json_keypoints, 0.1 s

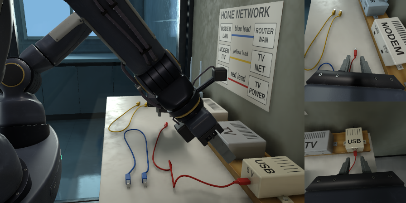R 536 -205 117, 64 -5 -77, -8 -100 0, 32. L 526 200 68, 22 62 -75, 94 -34 -1, 30. Base. Camera 275 -657 372, 22 93 -28, 97 -23 0
{"right": {"points": [459.9, -198.6, 209.1, 538.5, -178.9, 116.8, 534.4, -230.5, 116.8]}, "left": {"points": [499.7, 125.3, 158.2, 549.4, 191.2, 67.6, 502.1, 208.1, 67.9]}, "base": [0.0, 0.0, 0.000]}

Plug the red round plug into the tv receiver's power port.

{"right": {"points": [459.6, -198.7, 209.0, 538.3, -178.9, 116.8, 534.3, -230.6, 116.9]}, "left": {"points": [501.1, 129.0, 154.2, 550.7, 195.0, 63.5, 503.3, 211.9, 63.8]}, "base": [0.0, -0.1, 0.000]}
